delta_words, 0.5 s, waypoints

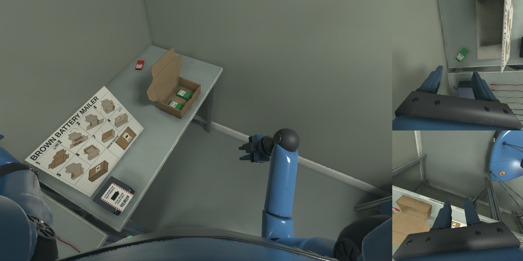R 192 699 338, -36 90 25, 0 26 -96, 31. L -711 554 357, -8 97 21, 71 20 -68, 68. Base. Head 0 57. Camera 898, 0 84 54, 100 0 0

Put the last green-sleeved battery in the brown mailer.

R right 0 L right 0 B422572430 E500500
